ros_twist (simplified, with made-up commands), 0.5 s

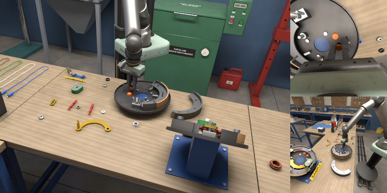R 430 -313 874, 0 0 -100, -92 -40 0, 19. Base. Camera 1275 -892 1507, -65 51 -56, 58 81 7

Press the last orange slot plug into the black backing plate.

twist: {linear: {x: 0.001, y: 0.001, z: -0.016}, angular: {x: 0.00, y: 0.00, z: 0.00}}
gripper: {position: 0.000}
cmd_vel: {linear: {x: 0.000, y: 0.000}, angular: {z: 0.000}}
